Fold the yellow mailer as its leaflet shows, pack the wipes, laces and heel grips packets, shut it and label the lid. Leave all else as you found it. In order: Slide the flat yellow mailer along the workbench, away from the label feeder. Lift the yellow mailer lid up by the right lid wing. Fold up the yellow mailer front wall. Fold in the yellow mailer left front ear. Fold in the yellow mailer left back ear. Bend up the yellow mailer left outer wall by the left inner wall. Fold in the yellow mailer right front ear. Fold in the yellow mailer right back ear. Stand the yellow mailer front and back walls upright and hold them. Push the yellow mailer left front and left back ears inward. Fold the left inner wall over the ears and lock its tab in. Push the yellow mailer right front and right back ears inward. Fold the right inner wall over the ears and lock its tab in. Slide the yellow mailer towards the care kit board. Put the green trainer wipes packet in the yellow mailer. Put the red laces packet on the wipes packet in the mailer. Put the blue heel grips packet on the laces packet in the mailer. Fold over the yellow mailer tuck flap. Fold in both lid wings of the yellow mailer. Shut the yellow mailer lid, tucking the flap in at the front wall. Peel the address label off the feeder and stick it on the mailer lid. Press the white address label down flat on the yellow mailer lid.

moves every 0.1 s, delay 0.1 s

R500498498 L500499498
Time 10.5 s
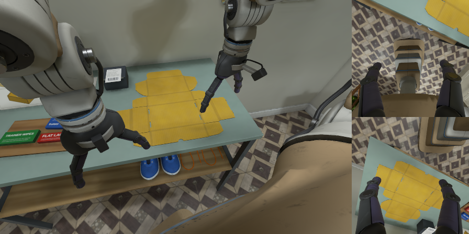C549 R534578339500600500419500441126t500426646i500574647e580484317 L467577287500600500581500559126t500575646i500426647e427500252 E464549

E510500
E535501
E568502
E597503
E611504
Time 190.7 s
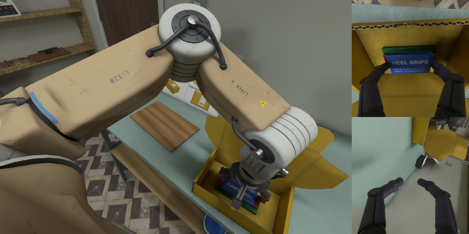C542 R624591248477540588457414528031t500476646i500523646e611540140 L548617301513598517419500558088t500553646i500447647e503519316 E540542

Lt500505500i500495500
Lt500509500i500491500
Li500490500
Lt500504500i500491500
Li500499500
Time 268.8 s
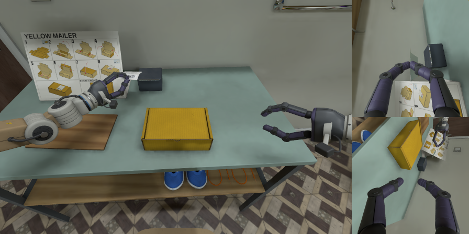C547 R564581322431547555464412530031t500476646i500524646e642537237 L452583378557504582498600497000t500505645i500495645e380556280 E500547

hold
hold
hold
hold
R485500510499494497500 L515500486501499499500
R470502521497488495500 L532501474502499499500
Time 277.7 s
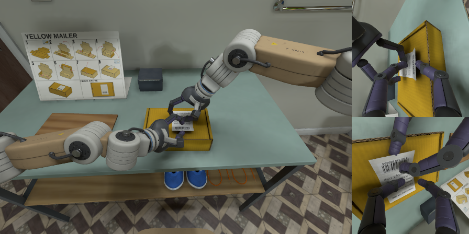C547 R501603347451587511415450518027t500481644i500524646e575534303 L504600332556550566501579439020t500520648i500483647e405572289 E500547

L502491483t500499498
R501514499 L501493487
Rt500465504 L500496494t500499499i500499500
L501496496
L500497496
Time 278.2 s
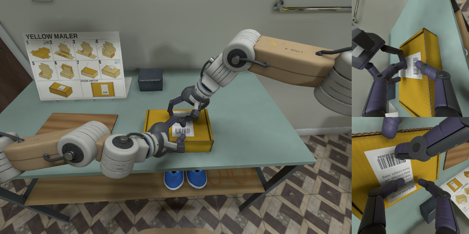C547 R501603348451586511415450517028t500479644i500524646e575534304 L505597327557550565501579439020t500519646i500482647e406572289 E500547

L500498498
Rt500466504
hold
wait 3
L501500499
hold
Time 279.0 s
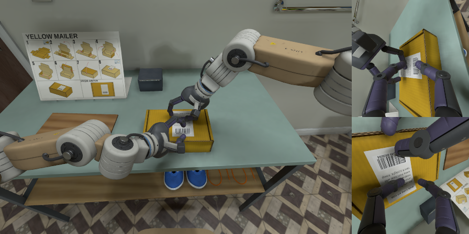C547 R501603348451586511415450518028t500479644i500524646e575534304 L505597326557550565501579439021t500519646i500482647e406572290 E500547

Rt500467505
hold
hold
L486494500503504502500
L473491500507509504500
L473493502511515507500
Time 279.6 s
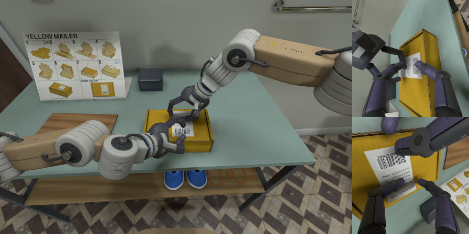C547 R501603348451586511415450518028t500480644i500524646e574534304 L503596326558550565499580440021t500519646i500482647e404571289 E500547

L482498504515518509500
L488500506517520510500
L488500506517520510500e476490488
Rt500467505 L488500506517520510500
L488500506517521510500
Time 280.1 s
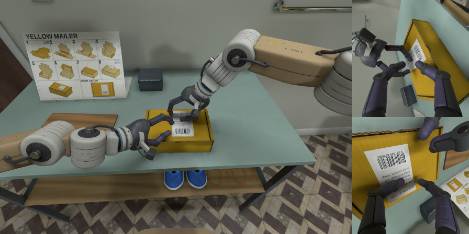C547 R501603348451586511415450518028t500479644i500524646e575534304 L493595328570544557470590468021t500519646i500482647e387567281 E500547

L488500506517521510500
L488500506517521510500
L488500506517520510500
Rt500468505 L489501506517520511500
L489500507517520511500
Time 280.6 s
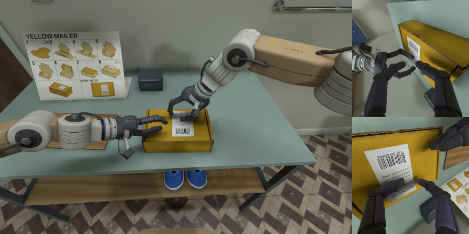C547 R501602348451587511415450518028t500479644i500524646e575534304 L487595331580542542449585512021t500519646i500482647e380561278 E500547

L489500506516520510500t500501500i500499500
L489500506516520510500
L489499506517521511500
L489499506517521511500
L489500506516520511500e506481511
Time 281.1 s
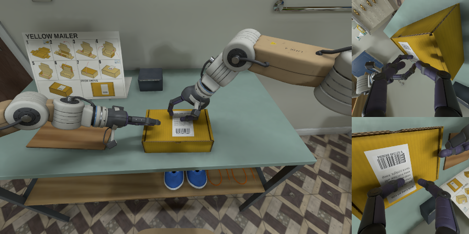C547 R501602348451587511415450518028t500479644i500524646e575534304 L481596334584548525447564556022t500520646i500481647e380554281 E500547

L490500506517520511500e507480511
L490499506517520511500i500499500
L490499506516520510500
L490499506516520510500
L490499506517520511500
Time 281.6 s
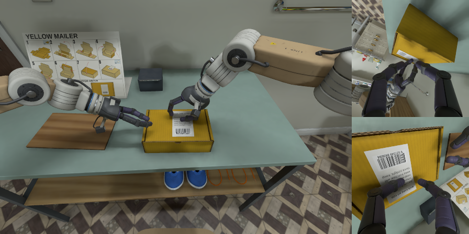C547 R501603348451587511415450518028t500479644i500524646e575534304 L474597337581558510466533588023t500520646i500480647e384544287 E500547

L491500506517519511500
Rt500469505 L495506505515517510500
L500512504512515508500
L502513502507509505500
L501512500
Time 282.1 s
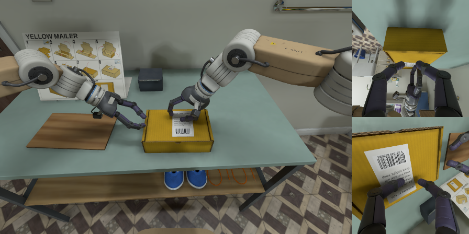C547 R501603348451587511415450518028t500480644i500524646e575534304 L470600340572570502495502600023t500520646i500480647e390537292 E500547

L500511499
L500509499
L501507500
L500508499t500501500
L500508498
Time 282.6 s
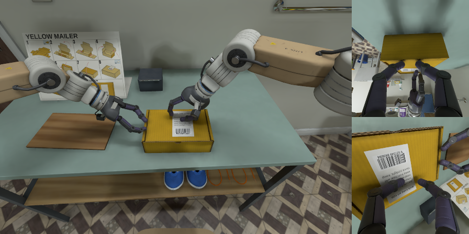C547 R501603348451587511415450518028t500480644i500524646e575534304 L471604341571571502497499600022t500519646i500480647e392539293 E500547

hold
Lt500503501
Li500501500
R501513498 Lt500503502
R501510498 Lt500504502
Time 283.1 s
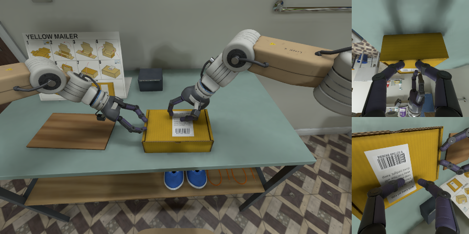C547 R501603348451586511415450518028t500480644i500524646e575534304 L471605341571570503497499600022t500519645i500480647e391539293 E500547

R501507498
R502505497t500470505 Li500501499
R503505496
R504505490 Lt500505503
R505505482t500474503 Lt500506503i500502499
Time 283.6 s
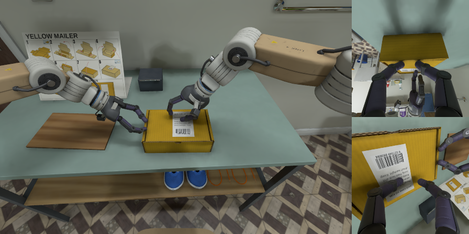C547 R501601348451586511415450517032t500475646i500524646e575533303 L471605341571570503497499600022t500518645i500479647e392539292 E500547

R504506478t500476503
R503506477t500479502 Lt500507503
R502505477t500481502 Lt500508503i500503500
R502505477t500483502
R502505479t500486502 Lt500508503
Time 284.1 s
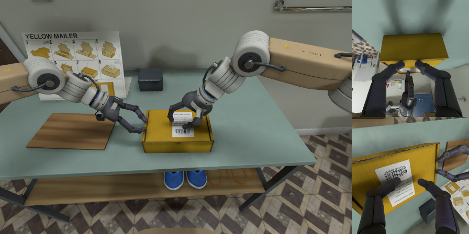C547 R502601338451586512415450517038t500469647i500524646e582534302 L471604341571570503497498600022t500518646i500480647e391539292 E500547

R503504480t500489501 L500508498t500508503
R502504482t500491501
R502504487t500493501 Lt500509502i500502499
R501503499t500495501
R500503510t500496501 Lt500509503
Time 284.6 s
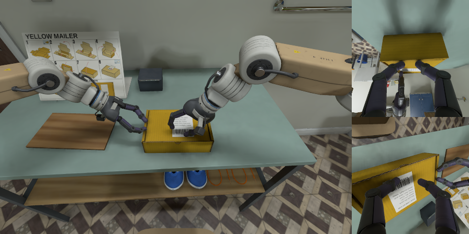C547 R502601331451587511415450517038t500469647i500524646e586535302 L471604341571570503497498600022t500519646i500481647e391539292 E500547

R500503517t500498500 Lt500509503
R500503520t500499500
R500503520t500500501
R500502520t500499501 Lt500510503
R500502520t500499501
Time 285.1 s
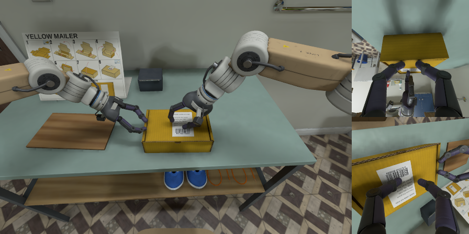C547 R502601340451587510415450518034t500474647i500524646e581535303 L471604341571570503497498600022t500519646i500481646e391539292 E500547

R500502520
R500502519t500498501 Li500501500
R500502519t500497501 Lt500511503
R500502518
R500502517
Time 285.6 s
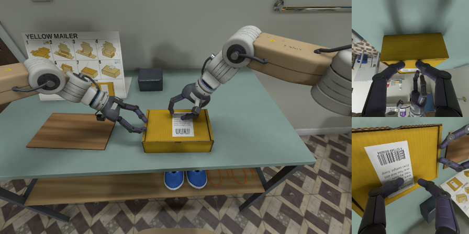C547 R502602351451587510415450518029t500478646i500524646e573534304 L471605341571570503497498600022t500519646i500481647e391539292 E500547

R500503515t500494501
R500502513
R501502508
Rt500492502
hold
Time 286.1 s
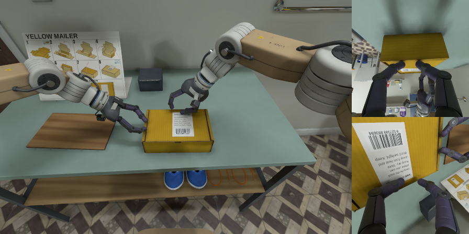C547 R502602357451587510415450518028t500479645i500524646e565533303 L471605341571570503497498600022t500520646i500481647e391539293 E500547

Rt500491502 Li500500499
R501499500 L499504499
R504486500 L495488498497497500500
R508474498t500491502 L490471497494494498500t500512503i500499500
R516472490501503503500t500500501 L488469493490488495500t500500501
R525479483503505506500t500505499 L485480489486482492500t500493498i500499501
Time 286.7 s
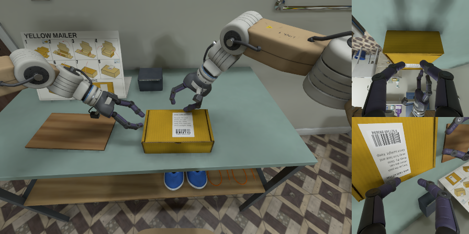C547 R504595356451586511415450518037t500470647i500524646e567530302 L468597339572569504491504599033t500530649i500481646e388537289 E500547

R532486481504506507500t500506499 L485488488483480490500t500491498
R534490481503506508500 L484491489483479489500t500495498i500499501
R534493480503507508500 L484492490483479489500t500498499i500499500e478510477
R534494480503507508500 L484491490483479489500e479506475
R534493480503506508500e548510473 L484491490483479489500
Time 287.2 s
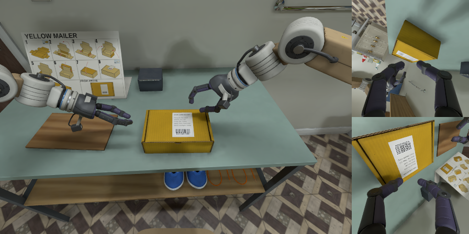C547 R520589347442578524426438524032t500476646i500524646e599535297 L459591334581558514459538583026t500522646i500479647e375541277 E500547

R533494481503506508500 L484492490483479490500i500499500
R533494481503507508500 L484491490483479490500
R533494481503507508500 L485491490484480489500
R533493481503506508500 L484491490484480489500
R532493481503506508500 L484491490484479490500t500501500i500499500
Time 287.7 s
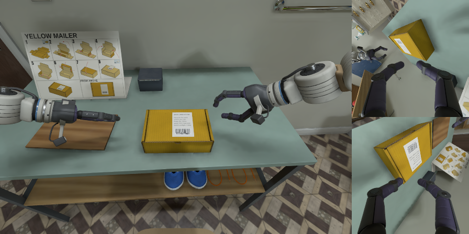C547 R538585338436568537439426529032t500476646i500524646e623540280 L450587330582549530443568546026t500522646i500479647e364543262 E500547

R532493481503506508500 L485491490483479490500
R532493482504507507500 L485491490483479489500
R533494482504507507500 L485491490484479489500
R532494482504507508500 L485490490484480490500t500501500i500499500
R530494482503506508500 L486491491485481491500
